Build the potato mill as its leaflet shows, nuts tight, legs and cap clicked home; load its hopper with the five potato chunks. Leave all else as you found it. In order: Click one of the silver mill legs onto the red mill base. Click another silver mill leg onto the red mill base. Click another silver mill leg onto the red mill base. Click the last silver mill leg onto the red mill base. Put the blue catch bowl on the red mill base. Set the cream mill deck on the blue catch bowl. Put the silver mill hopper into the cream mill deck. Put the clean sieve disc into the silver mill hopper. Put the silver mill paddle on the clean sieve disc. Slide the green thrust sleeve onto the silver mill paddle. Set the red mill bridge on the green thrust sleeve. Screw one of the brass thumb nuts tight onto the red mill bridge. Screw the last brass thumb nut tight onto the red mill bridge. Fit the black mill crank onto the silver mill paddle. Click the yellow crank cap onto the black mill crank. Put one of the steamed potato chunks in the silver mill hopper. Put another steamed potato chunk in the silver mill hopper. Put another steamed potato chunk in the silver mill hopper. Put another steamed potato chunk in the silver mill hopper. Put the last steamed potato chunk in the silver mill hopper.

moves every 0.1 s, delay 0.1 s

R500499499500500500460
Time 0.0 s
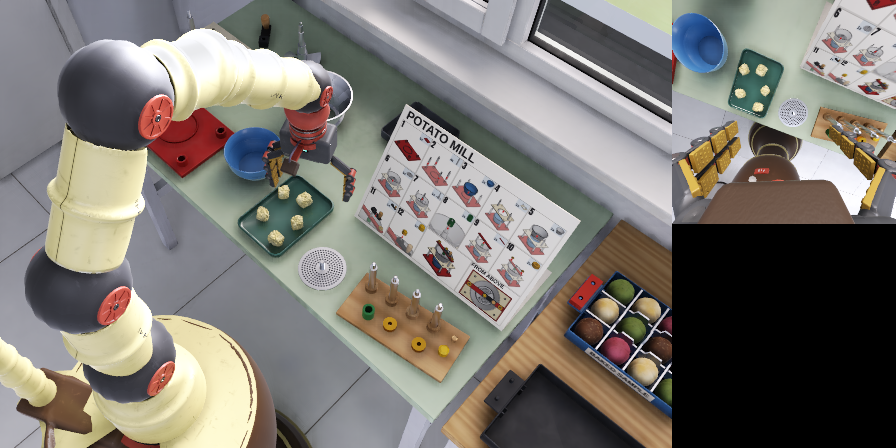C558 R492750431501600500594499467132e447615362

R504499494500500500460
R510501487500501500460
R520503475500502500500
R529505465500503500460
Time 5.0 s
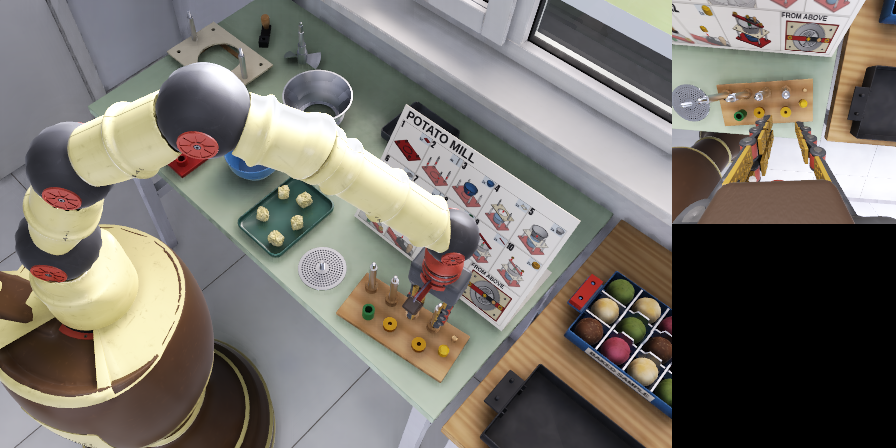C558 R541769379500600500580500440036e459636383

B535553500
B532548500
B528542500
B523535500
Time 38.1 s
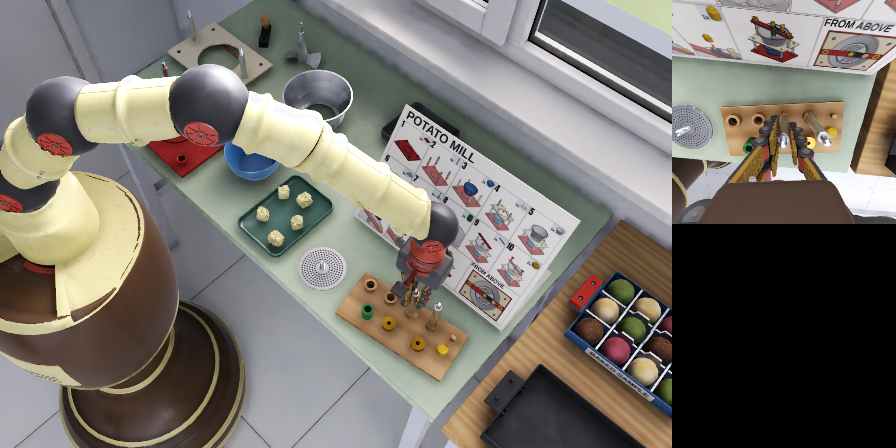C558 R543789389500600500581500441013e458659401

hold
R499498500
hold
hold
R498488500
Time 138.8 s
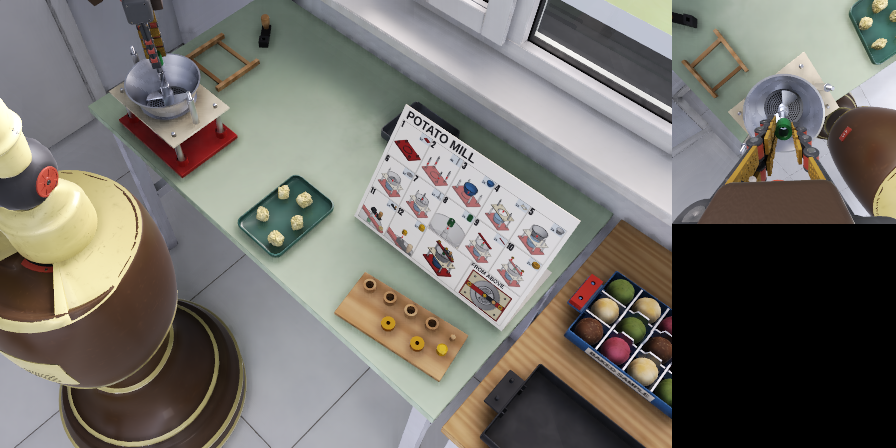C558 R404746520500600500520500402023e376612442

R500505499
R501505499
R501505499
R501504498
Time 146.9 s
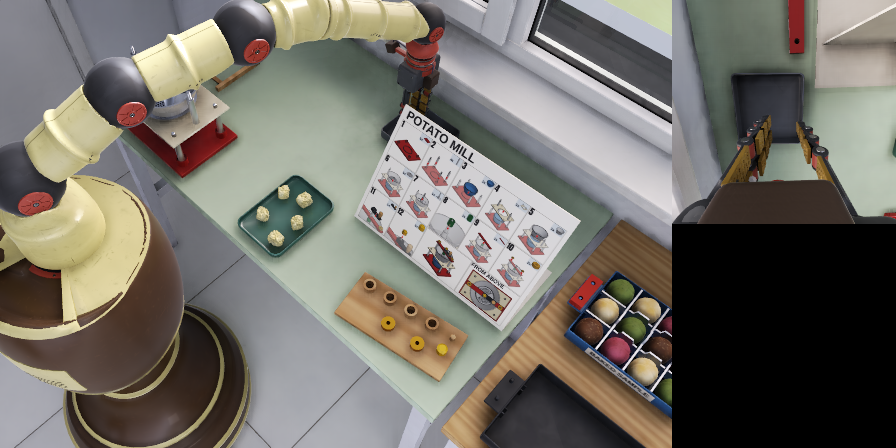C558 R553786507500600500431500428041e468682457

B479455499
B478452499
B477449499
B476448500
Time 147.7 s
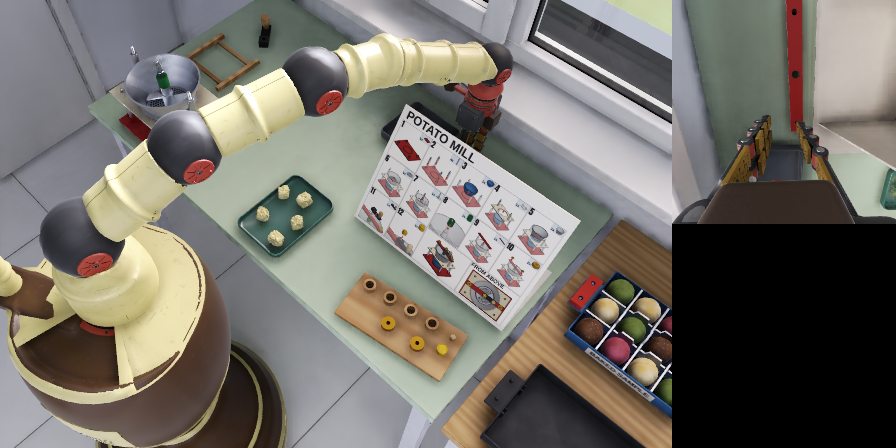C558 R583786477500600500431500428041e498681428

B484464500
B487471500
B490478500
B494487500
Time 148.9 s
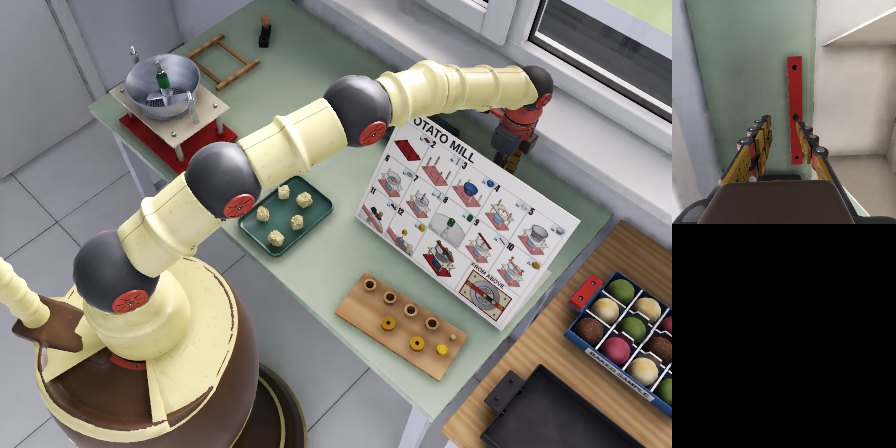C558 R596786465500600500431500428041e509681417

R495505497
R492512494
R488521491
R487524491
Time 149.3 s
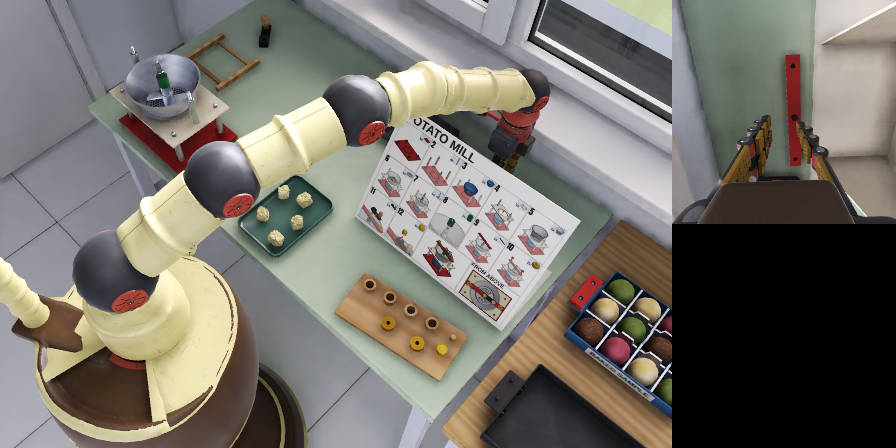C558 R594790464500600500431500428041e508680417

R488523491
R491518493
R495512497
R496512498
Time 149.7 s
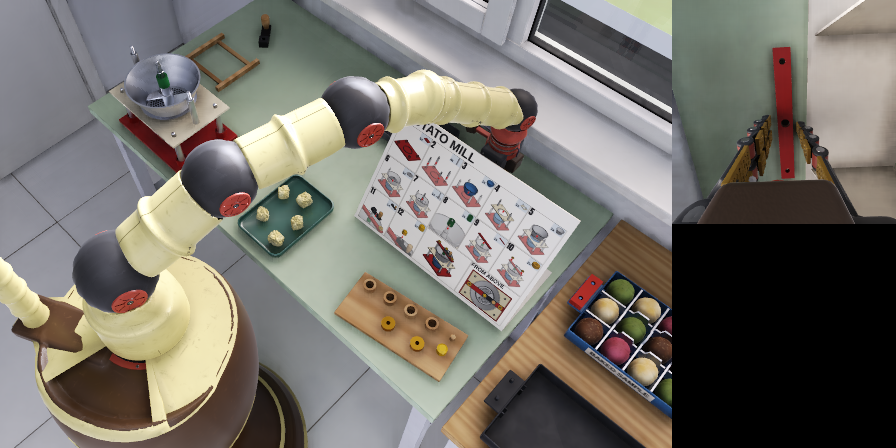C558 R590799461500600500431500428041e508681416

R498512500
R499511499
R499506499
hold
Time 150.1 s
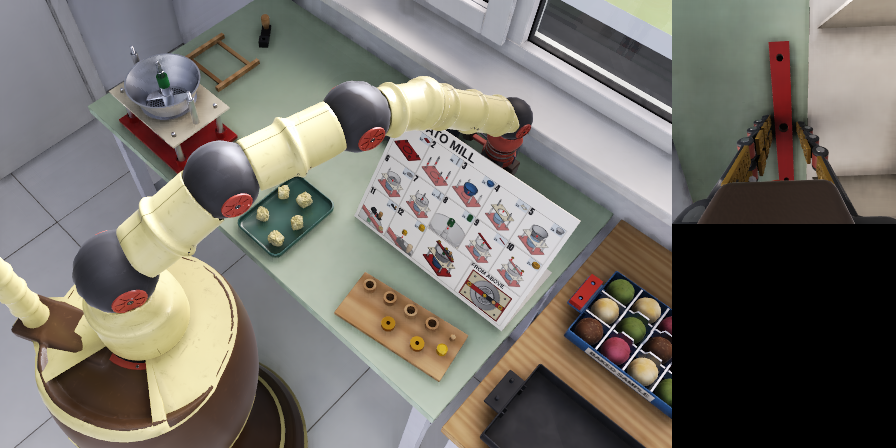C558 R590805461500600500431500428041e509685417

hold
R498498499500500500478
hold
hold
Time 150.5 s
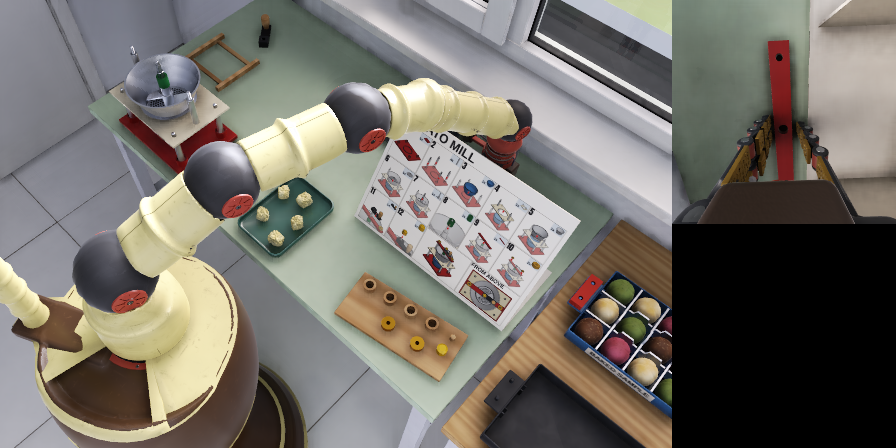C558 R590805461500600500431500428041e509684417

hold
hold
hold
hold
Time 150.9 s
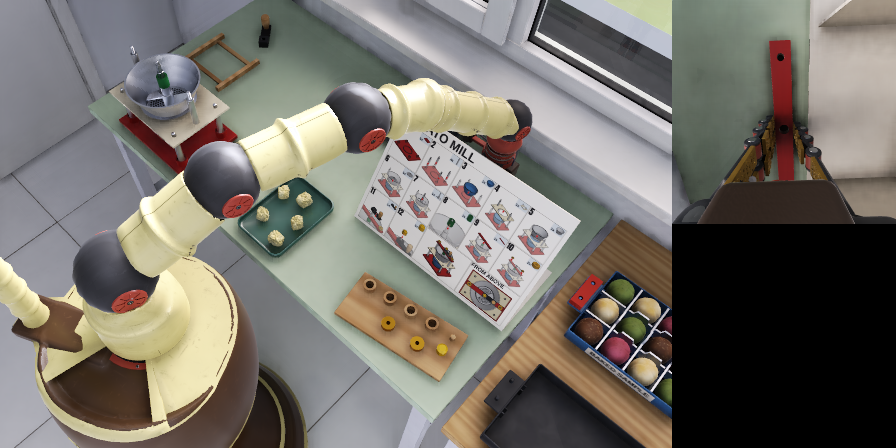C558 R590805461500600500431500428028e509684417

hold
hold
hold
hold
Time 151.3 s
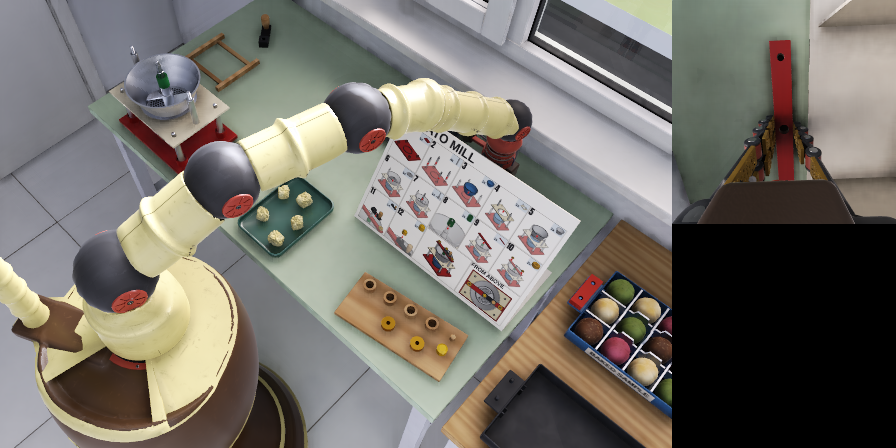C558 R590805460500600500431500428027e509684417

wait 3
R499497499
hold
hold
R499487500
R500476502
R499461506
R493455510
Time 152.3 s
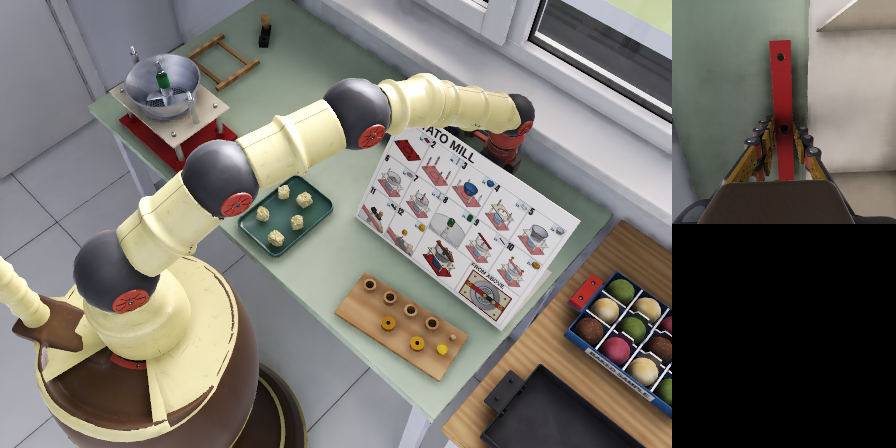C558 R590798461500600500431500428027e508680416

R483455520
R472460530
R463465538500500500500
R459466542
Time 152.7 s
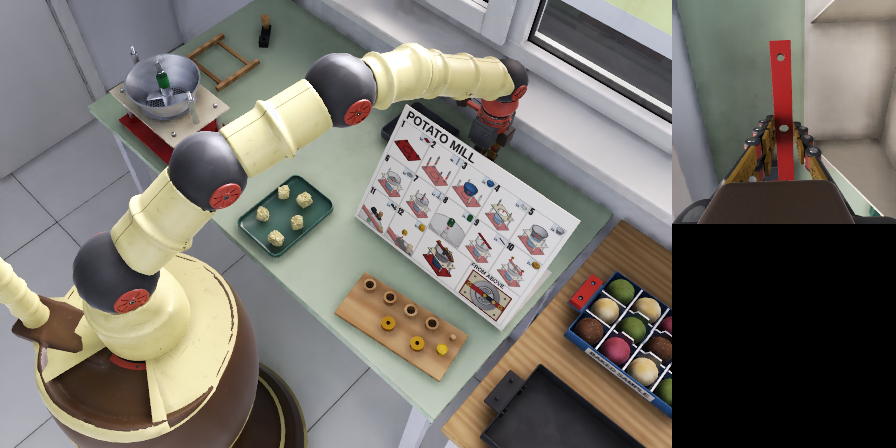C558 R581782473501600500431500428027e500668420

R457466543
R456466543
R457466543
R457467543
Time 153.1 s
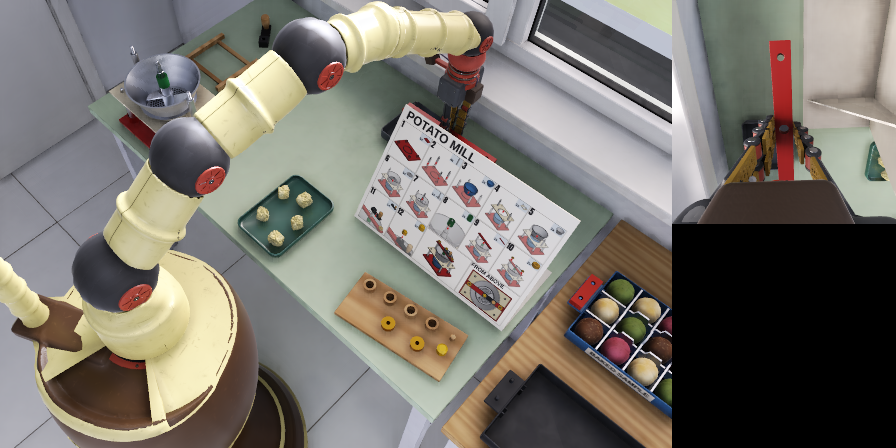C558 R564769491501600500431501428027e489660427

R456467543
R455467543
R452468540
R448470535
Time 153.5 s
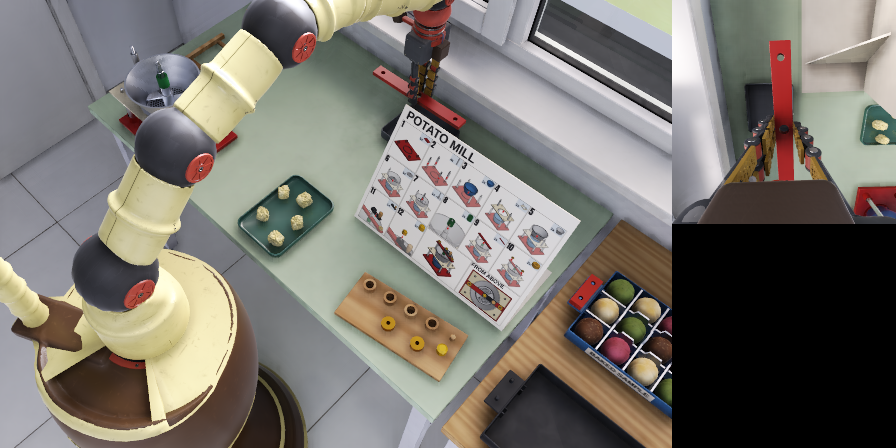C558 R546757508501600500431500428027e478654434

R443473529
R439477522
R436480515
R434483510
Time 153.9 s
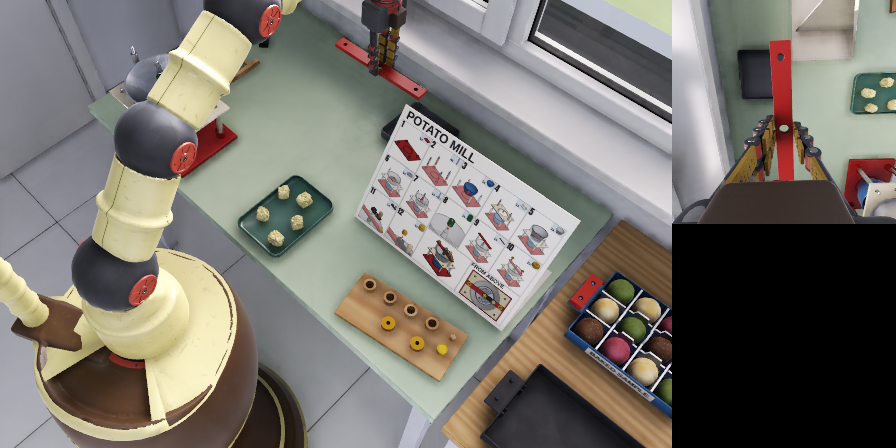C558 R523748519501600500431501428027e465645436

R432487504
R431490500
R431490498
R431490497
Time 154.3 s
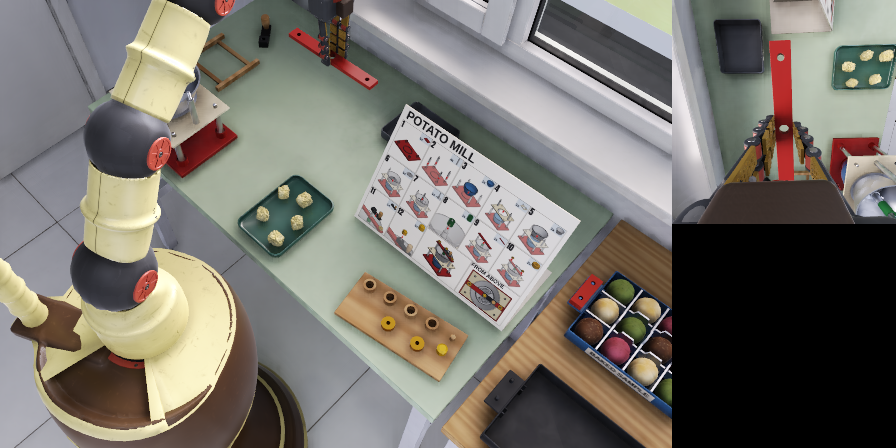C558 R495744520501600501431501428027e450635433

R432491497
R432491498499501501500
R432491498
R432491498
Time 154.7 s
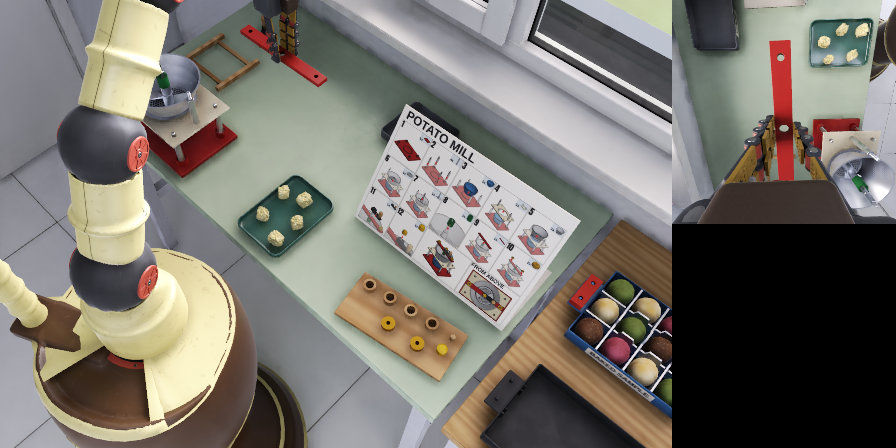C558 R468742520501600500430501428027e437628429

R432491497
R432491497
R433490498
R433491498
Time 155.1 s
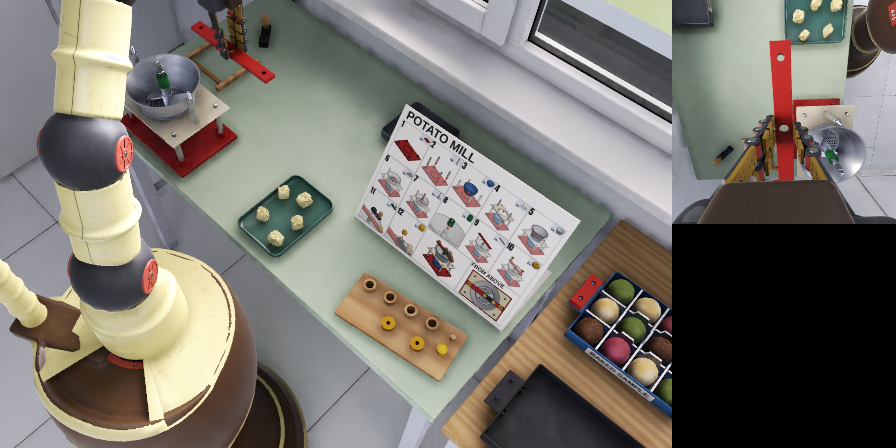C558 R440739520501600500430501428027e425624425

R433491498
R435494498
R442501498500501501500
R451509498
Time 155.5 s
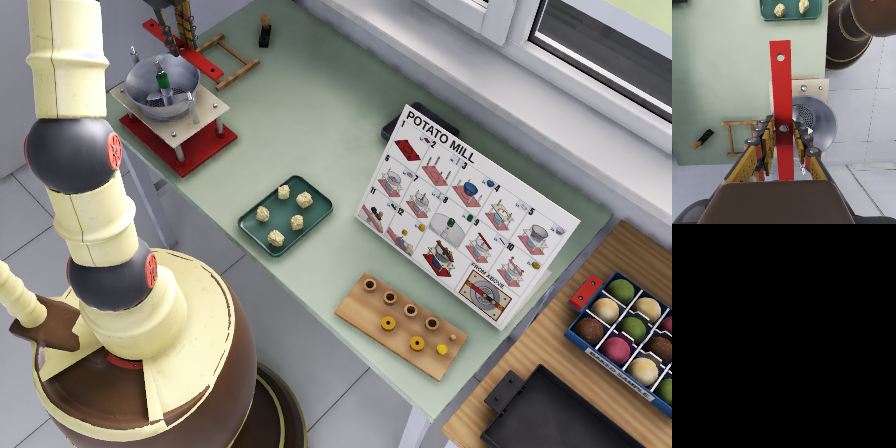C558 R414737520501600500430501429027e415623424

R465515498
R479515499
R491509499
hold
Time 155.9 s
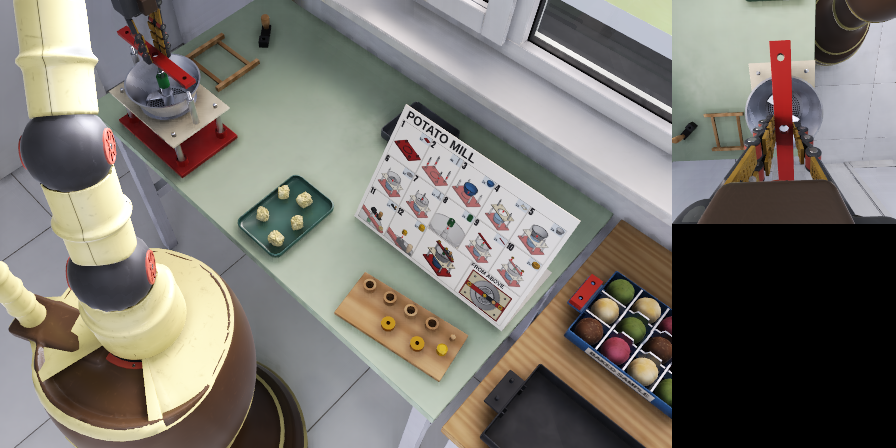C558 R403744520500600500430500429027e411625427

hold
hold
hold
hold
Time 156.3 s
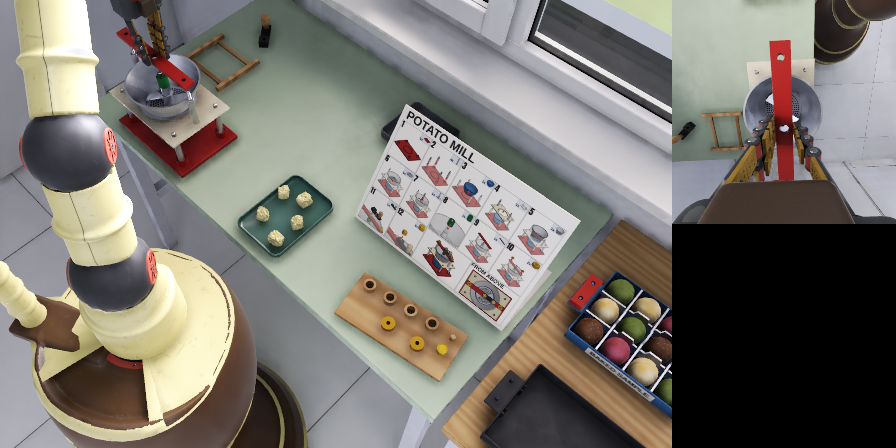C558 R403743520500600500430500429027e411625426

R501498499
R503498499
hold
hold
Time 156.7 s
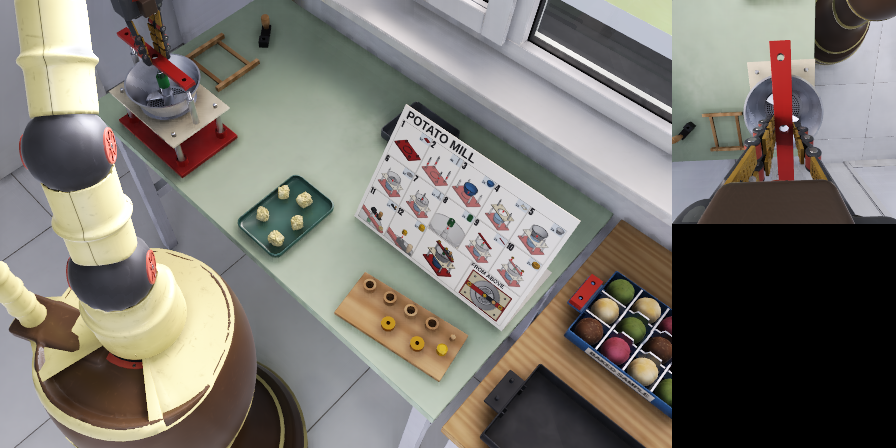C558 R404744520500600500430500429027e411625427

hold
R500491497500493499500
R500485495500485500500
R500483493500472500500
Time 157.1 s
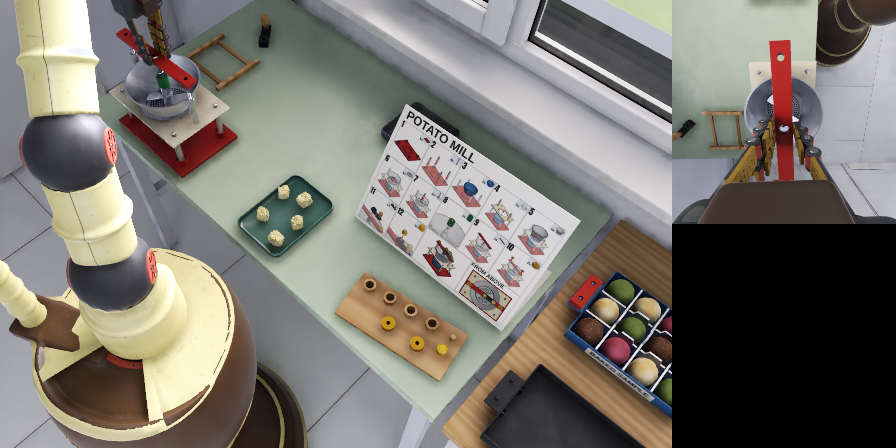C558 R403741519501600500437501423027e411624425

R501487490500462501500
R501491488500453501500
R500494487500448501500
R500497486500446500500
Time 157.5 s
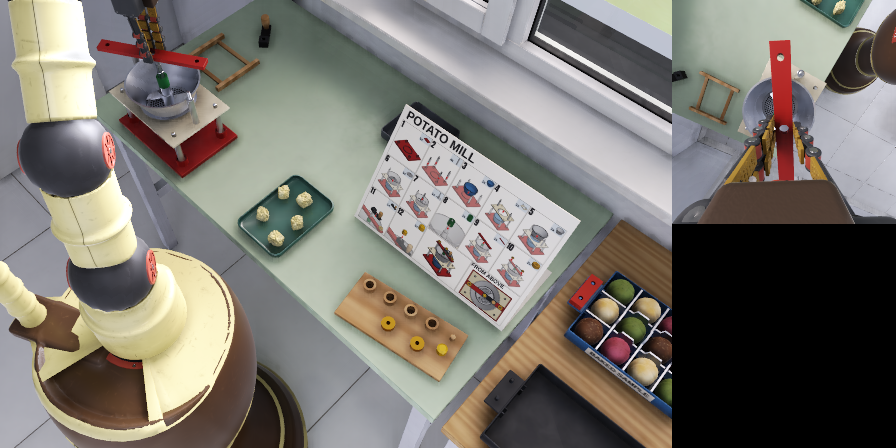C558 R403738515500600500493500400027e411622421

R500498487500445500500
R500500487499445501500
R500500487499445501500
R501502487500446501500
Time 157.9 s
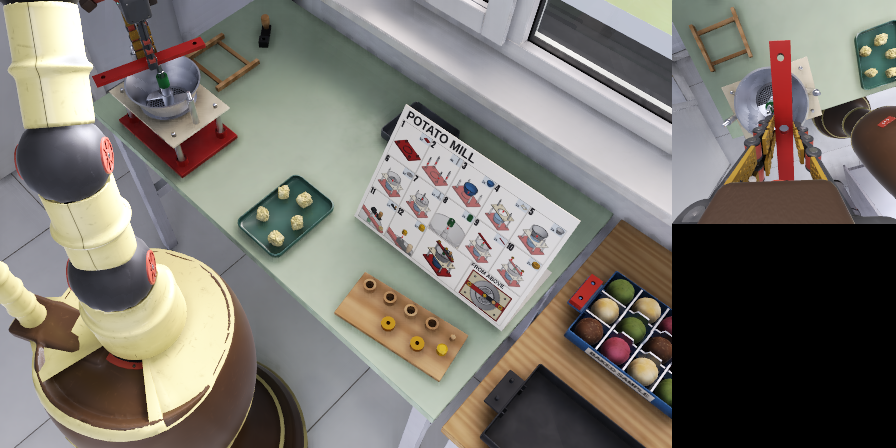C558 R403739511500600499557500418027e411621419

R501504487500446501500
R500505488500450500500
R500505489500455500500
R500505491500466500500
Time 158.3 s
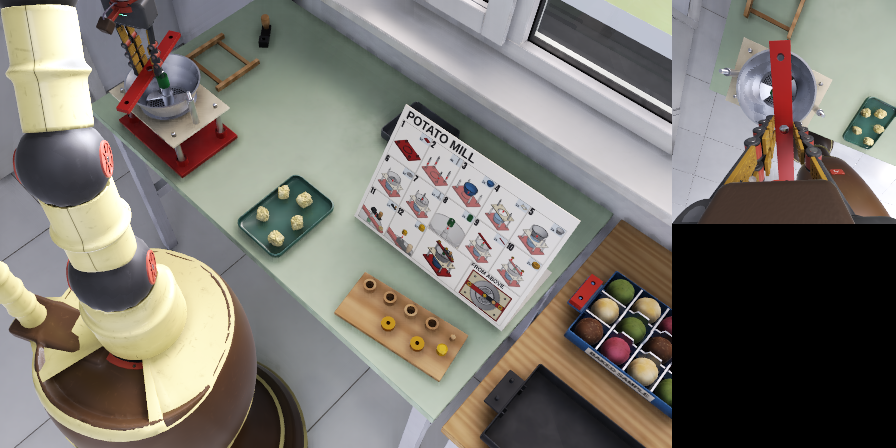C558 R403741506500600499599500483027e411620416

R501504494500476500500
R501501496500488500500
R501499497500495500500
hold
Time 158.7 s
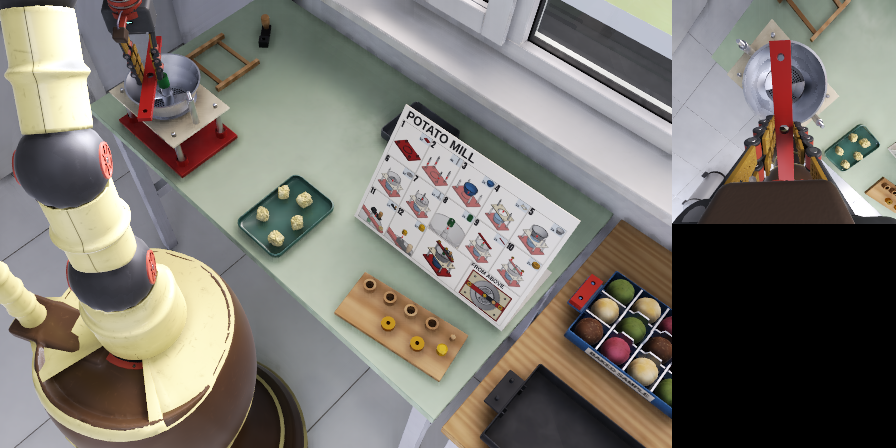C558 R403743505501600499600499505027e411620416

hold
hold
R500490502500497500500
R500484505500491500500
R501485513500480501500
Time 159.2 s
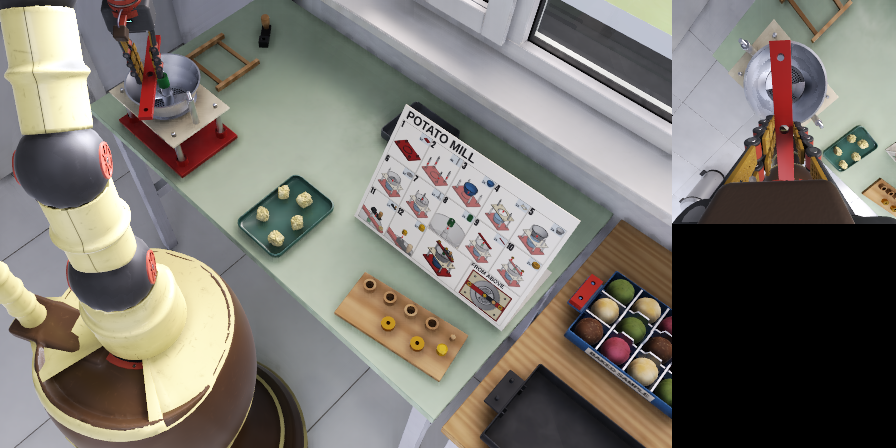C558 R403740506501600499599499511027e411619415

R501493520500470501500
R501501527501463501500
R501505528501462500500
R501506522501469500500
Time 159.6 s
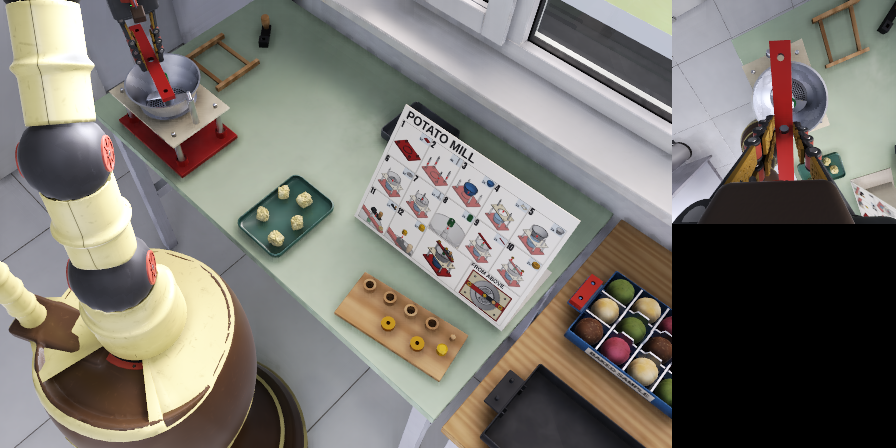C558 R403740516501600499584500555027e411623423

R501505514501478500500
R501502506501488501500
R501500500
hold
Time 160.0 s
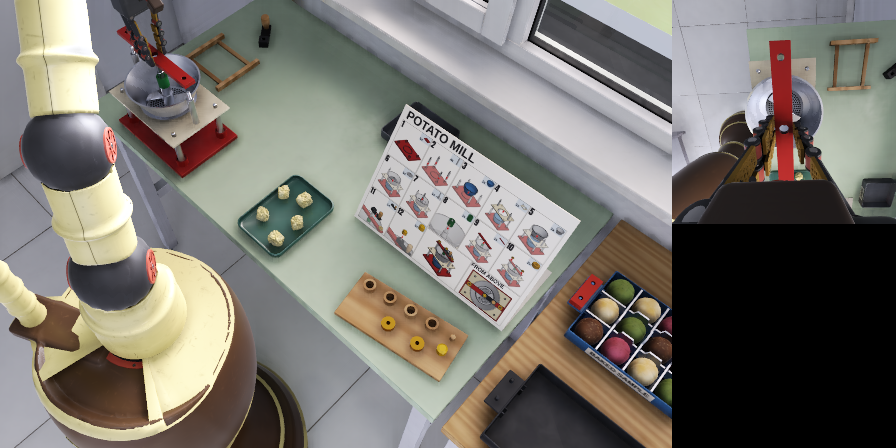C558 R403742520500600499570500571027e411625427

hold
hold
R500505499
R500511498
R501515498
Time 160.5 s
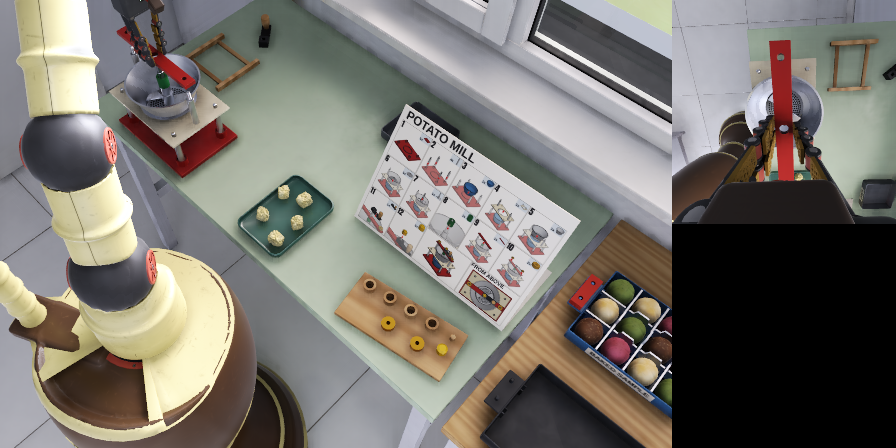C558 R403744520500600499570500571027e411626428

R501513499501500500500
R501507498
hold
hold
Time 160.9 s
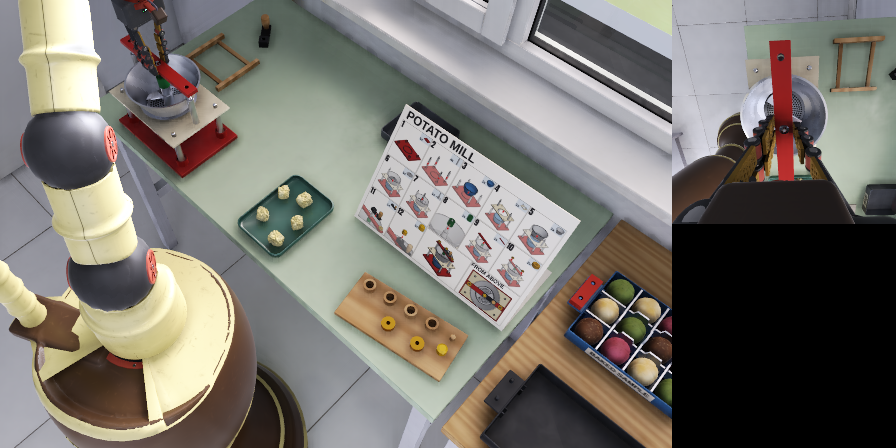C558 R403749520500600499570500571027e411628429

hold
R501498499
R501499499
R501499500500499499500
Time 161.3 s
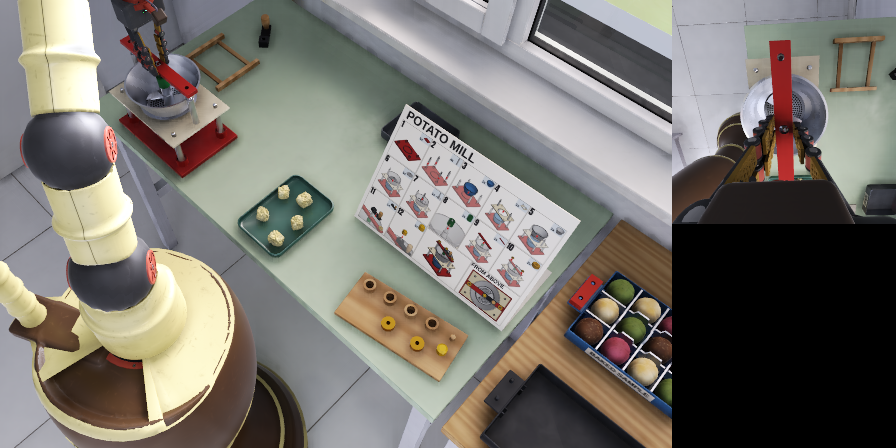C558 R403749520500600500570500571027e411628429

R500500499
R500500499
R501502498
R501502499
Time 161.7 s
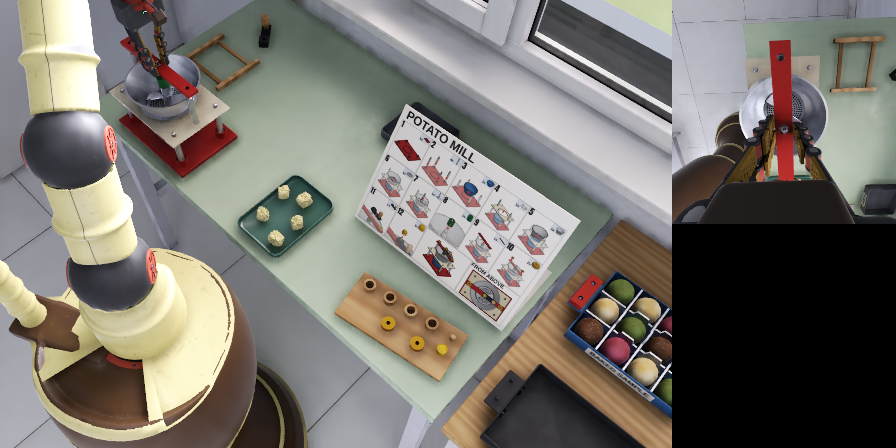C558 R403750520501600500570499572027e411628429

R501503498
R501503499
R501503498
R501503498
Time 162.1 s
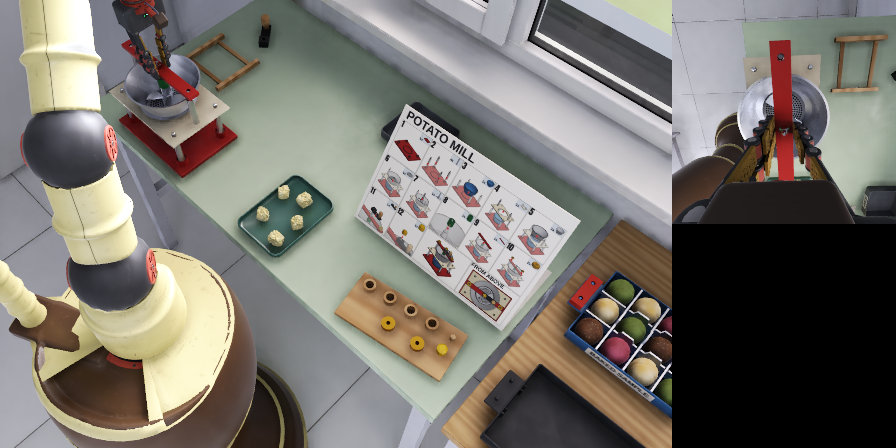C558 R403753520501600499570500572027e410629430

R500503498
R501503499
R501503499
R501503499
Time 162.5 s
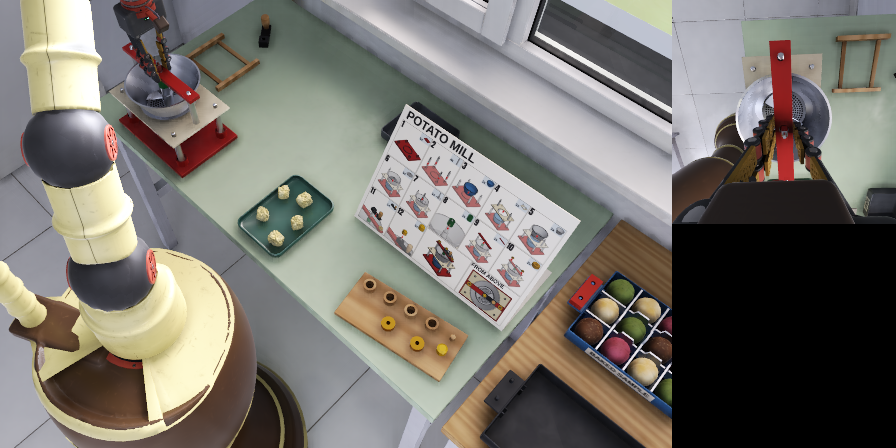C558 R403755520501600499570500572027e410630431

R501502498
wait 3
R500498499500500500514
R500498499500500500510
hold
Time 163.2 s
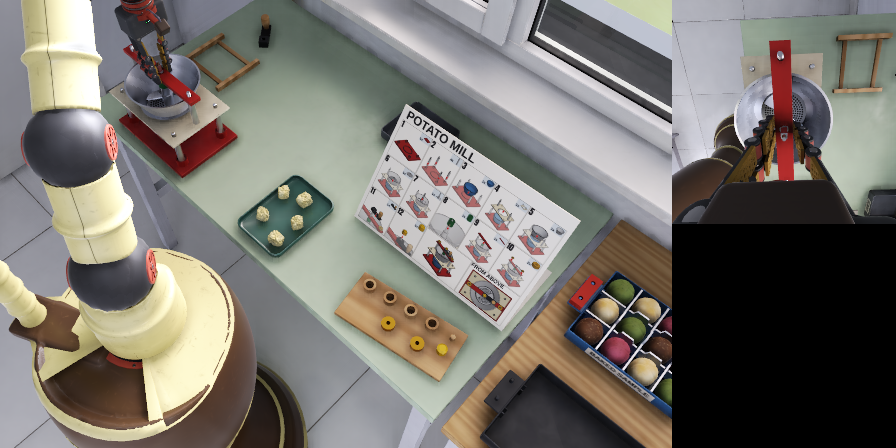C558 R403756520501600500570499572027e410630431

hold
hold
R501499498
hold
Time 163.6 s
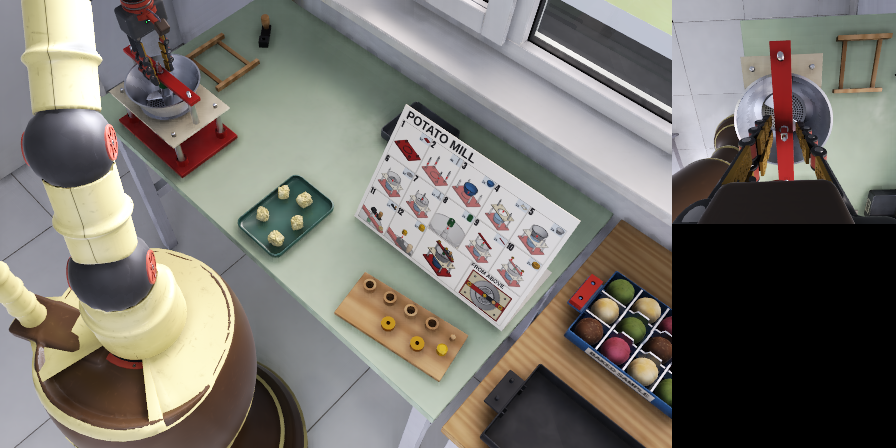C558 R403756520501600500570499572038e410630432

hold
hold
R500488499
R501477499500500500506
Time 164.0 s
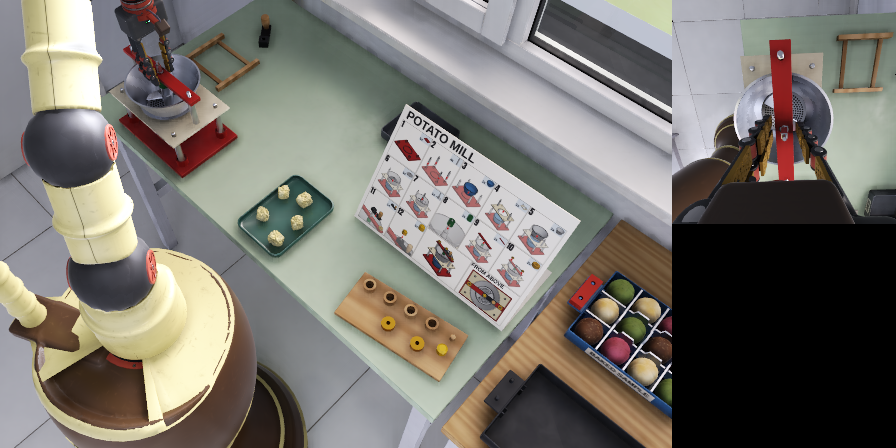C558 R404756520501600500570500572038e410630432

R502466497
R506467493
R514476484
R524488475
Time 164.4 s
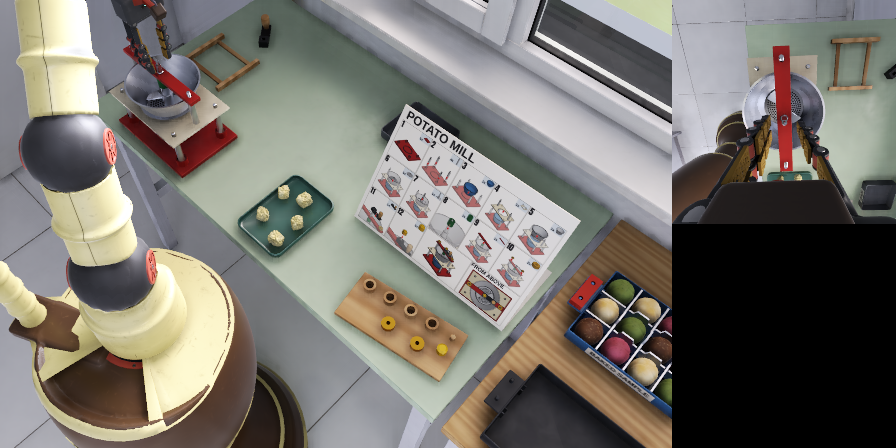C558 R405744519501600500570499572044e411626427

R535497463
R542500455
R547504449
R548507449
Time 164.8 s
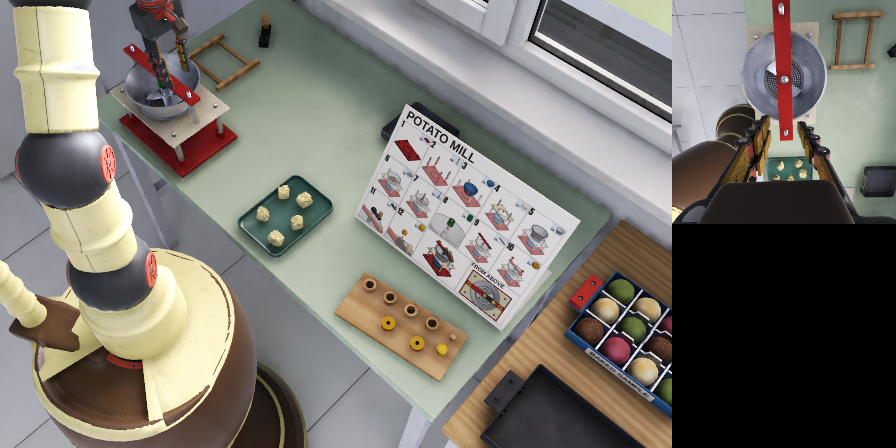C558 R421744501501600500570499572044e418618412

R547512449
R546516450
R546518450
R547519450
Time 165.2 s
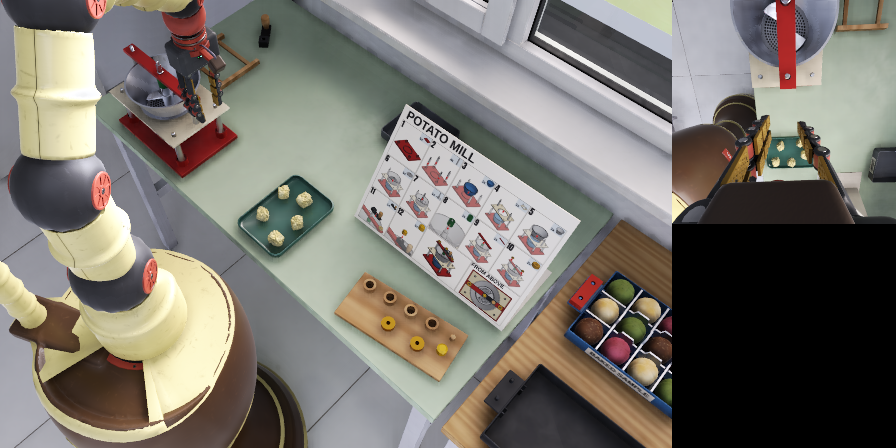C558 R440750481500600500570500572044e423615401

R547519451
R547519451500500500500
R547519451
R547519450
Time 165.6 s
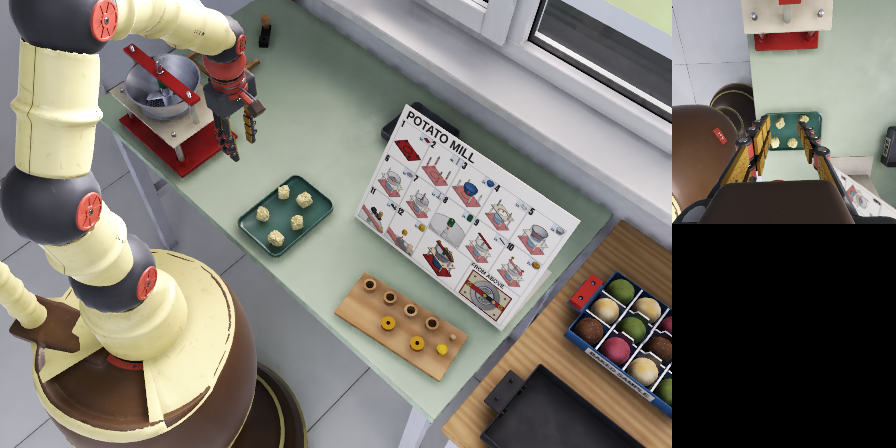C558 R456757464499600501570500572044e427615395

R546519450
R546519451e520503496
R546520450e523504498
R547519451e526506497
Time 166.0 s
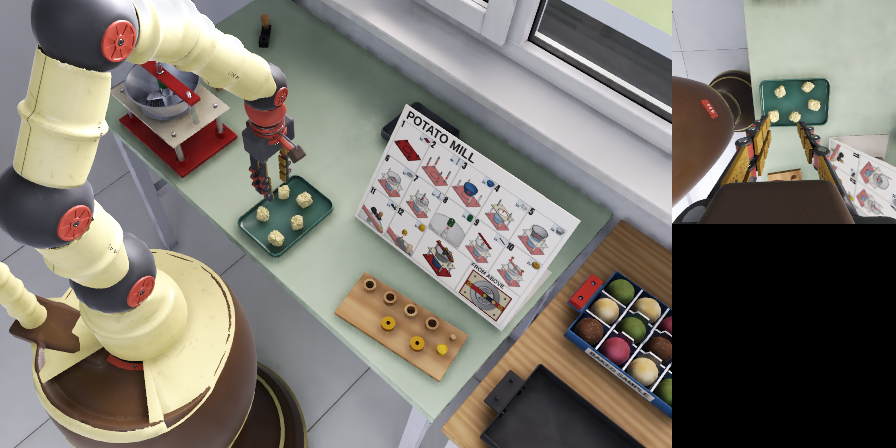C558 R476767441499600501570500572044e436616390

R547520450e527509497
R547519451e529510496
R547519451e532511496
R546519451e536512494
